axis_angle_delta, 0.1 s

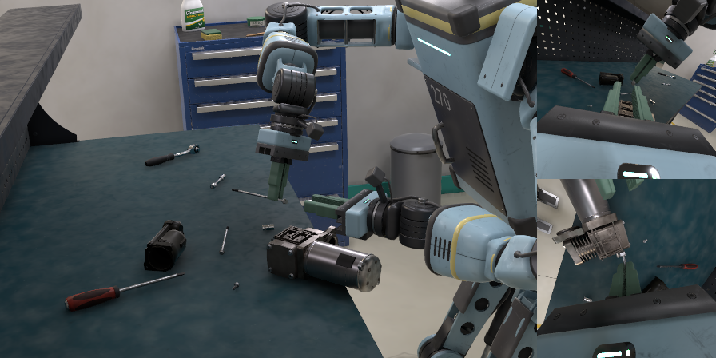R 455 -5 152, 26 26 -93, 70 61 37, 3. L 396 87 162, 74 -67 1, -67 -74 0, 21. Base. Camera 655 1385 697, -13 -93 -34, -99 15 -5

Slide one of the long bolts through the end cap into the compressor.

right position: -1.4 1.7 1.7; rotation: 0.14 -0.37 0.92 8.3; gripper: 0.0
left position: 0.0 -2.7 0.2; rotation: 0.99 0.11 -0.05 0.4
base: 0.0 0.0 0.0
